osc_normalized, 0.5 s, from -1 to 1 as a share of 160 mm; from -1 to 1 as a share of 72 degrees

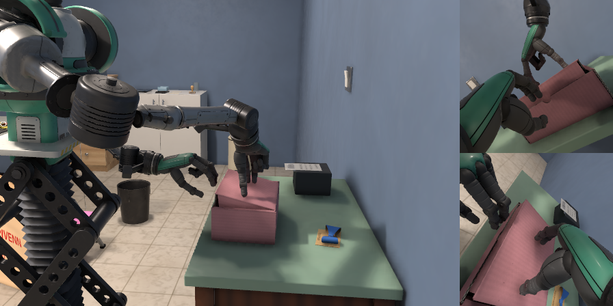R 488 -33 116, 7 -1 -100, 23 97 1, 86, tips 13 -3 125, 23 98 126, 6 98 126, -10 41 62, -21 40 56. L 381 16 91, 71 -10 -70, -70 9 -71, 33, tips 15 -23 124, 24 -70 126, 7 -71 126, -10 -40 66, -21 -39 59. Base. Camera 441 -1029 450, 0 97 -25, 100 0 1

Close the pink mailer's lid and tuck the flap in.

[-0.018, 0.005, -0.101, 0.000, 0.000, 0.000, -0.83, -0.001, -0.026, -0.007, -0.002, 0.012, -0.001, 0.000, 0.011, 0.000, 0.001, 0.001, 0.008, -0.001, 0.000, 0.003, -0.002, 0.002, 0.004, 0.000, 0.000, 0.000, 0.32, 0.000, 0.000, 0.000, 0.000, 0.000, 0.000, 0.000, 0.000, 0.000, 0.000, 0.000, 0.000, 0.000, 0.000, 0.000, 0.000, 0.000, 0.000]
